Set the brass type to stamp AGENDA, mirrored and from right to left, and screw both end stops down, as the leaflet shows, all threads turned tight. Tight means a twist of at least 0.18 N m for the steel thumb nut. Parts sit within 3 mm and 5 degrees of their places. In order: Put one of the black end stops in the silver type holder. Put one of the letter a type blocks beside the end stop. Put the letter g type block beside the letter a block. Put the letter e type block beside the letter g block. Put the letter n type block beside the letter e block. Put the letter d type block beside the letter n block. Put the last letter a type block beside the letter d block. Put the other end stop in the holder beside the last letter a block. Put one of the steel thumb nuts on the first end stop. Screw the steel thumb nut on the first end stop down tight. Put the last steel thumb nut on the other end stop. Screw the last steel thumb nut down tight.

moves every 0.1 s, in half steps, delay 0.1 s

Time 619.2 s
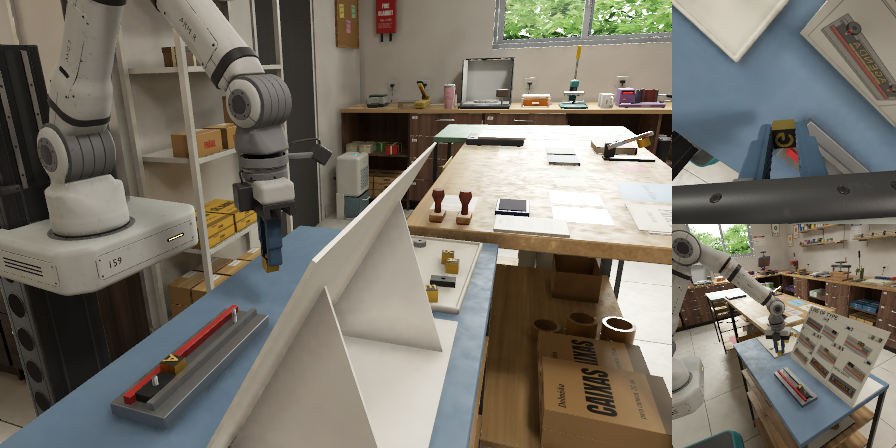C518 R474570413500600500550500413021e417451453

R439508388500434500500
R439512388499440498500
R445518398497450499500
R452520415498462501500
R467522440498476501500
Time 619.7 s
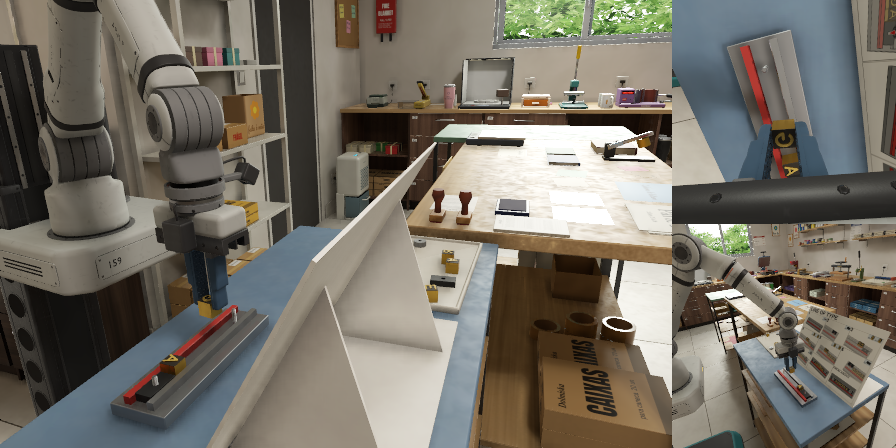C518 R458573385501600501589500454021e412455438

R482522466
R493512488498496501500
R498504497
hold
hold
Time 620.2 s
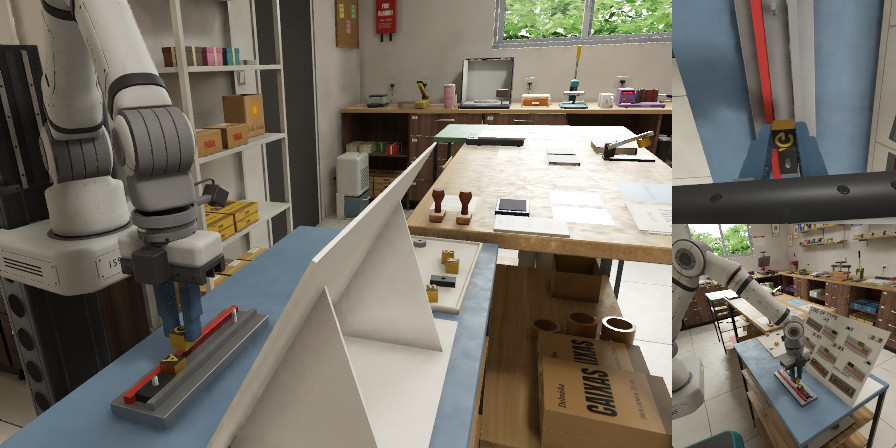C518 R453577376500600500594500465021e412458432

R501504502
R501508502
R500516500
R500522500
R500524500
